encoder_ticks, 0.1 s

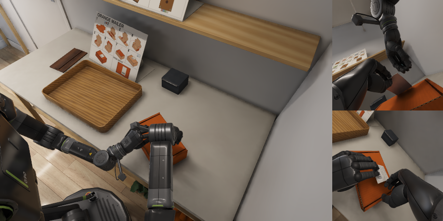R joints 72 30 -72 94 64 -71 21, 515 -60 149, -10 -8 -99, 76 64 -13, 20, tips 15 29 124, 21 65 125, 4 65 125, -13 65 122, -27 67 109. L joints 14 9 -53 99 -87 -56 90, 498 7 140, 93 3 -37, -37 -1 -93, 0, tips 16 -41 124, 21 -53 125, 4 -52 125, -12 -48 121, -28 -50 110. Torso joints 307. Base. Camera 308 -417 894, 31 54 -78, 87 -49 1
2872,2390,1229,3116,2773,1240,2284,20,15,29,124,21,65,125,4,65,125,-13,65,122,-27,67,109,2204,2150,1441,3173,1055,1414,3069,0,16,-41,124,21,-53,125,4,-52,125,-12,-48,121,-28,-50,110,307,0,0,2048

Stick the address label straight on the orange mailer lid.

2885,2334,1228,3019,2802,1253,2199,20,15,30,124,21,65,125,4,65,125,-13,66,122,-27,68,109,2195,2154,1432,3154,1030,1405,3104,0,16,-48,121,20,-48,123,4,-48,123,-12,-48,121,-28,-51,110,307,0,0,2048
